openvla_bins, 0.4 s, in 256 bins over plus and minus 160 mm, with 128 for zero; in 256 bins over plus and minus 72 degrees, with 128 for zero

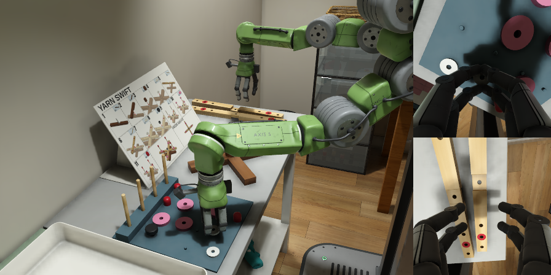R 166 -179 1547, 5 87 49, 48 -45 75, 51, tips 18 -34 147, 18 34 146, -18 34 146, -18 -34 146. L 18 227 950, 5 87 49, -17 -48 86, 0, tips 19 3 146, 18 -8 147, -18 -5 146, -18 6 146. Base. Camera 703, -5 -87 -49

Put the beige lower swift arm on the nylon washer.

128 128 128 128 128 128 106 128 128 128 128 128 128 128 128 128 128 128 128 137 86 164 129 142 135 0 128 128 128 128 128 128 128 128 128 128 128 128 128 128 128
